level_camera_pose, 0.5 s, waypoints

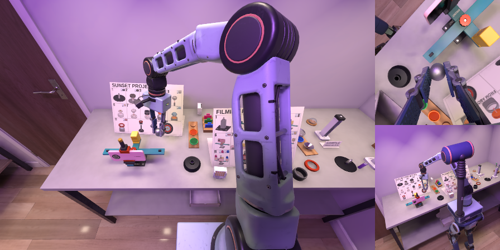R -133 499 453, -9 99 -14, -87 -1 49, 27. Base. Head 0 46. Camera 695, 0 72 70, 100 0 0
R467625363491599486413499549027 B500500500 E500500

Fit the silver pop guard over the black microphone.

R437600341491598485413500550000
